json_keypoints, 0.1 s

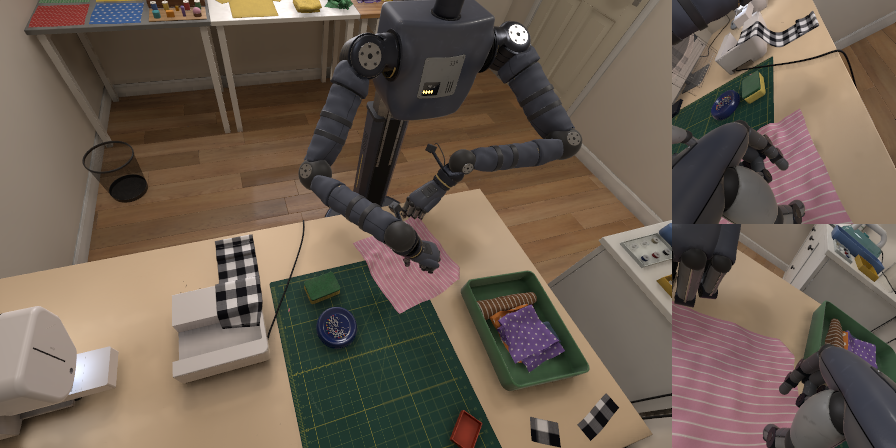R 504 -151 846, -7 1 -100, 15 99 0, 21, tips 15 21 125, 15 72 126, 6 43 74, -9 40 66, -21 39 60. L 332 -93 853, -6 -2 -100, -29 96 0, 22, tips 15 -21 124, 15 -72 126, 7 -44 74, -10 -40 66, -21 -39 59. Base. Camera 874 -573 1677, -54 23 -81, 28 96 8
{"right": {"points": [512.3, -152.4, 965.7, 501.4, -171.2, 845.9, 507.5, -130.4, 846.0], "thumb": [14.7, 21.5, 124.7], "index": [15.3, 72.2, 125.8], "middle": [6.2, 43.4, 74.0], "ring": [-9.5, 40.1, 65.6], "little": [-20.9, 39.0, 60.0]}, "left": {"points": [339.4, -91.1, 972.6, 325.8, -73.5, 852.8, 338.1, -113.3, 852.8], "thumb": [14.9, -21.4, 124.1], "index": [15.1, -72.4, 125.7], "middle": [6.7, -43.7, 74.0], "ring": [-9.8, -40.1, 65.9], "little": [-21.1, -39.4, 59.2]}, "base": [0.0, 0.0, 0.000]}

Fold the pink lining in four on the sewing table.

{"right": {"points": [521.6, -141.5, 962.6, 512.6, -160.6, 842.7, 517.7, -119.5, 842.9], "thumb": [14.8, 21.6, 124.7], "index": [15.0, 71.9, 125.7], "middle": [6.1, 43.5, 73.6], "ring": [-9.5, 40.2, 65.3], "little": [-20.7, 38.9, 60.0]}, "left": {"points": [341.8, -94.6, 972.5, 329.1, -76.1, 852.8, 341.0, -116.2, 852.6], "thumb": [14.8, -21.5, 124.1], "index": [15.1, -72.2, 125.7], "middle": [6.6, -43.7, 74.2], "little": [-21.7, -39.1, 59.2]}}
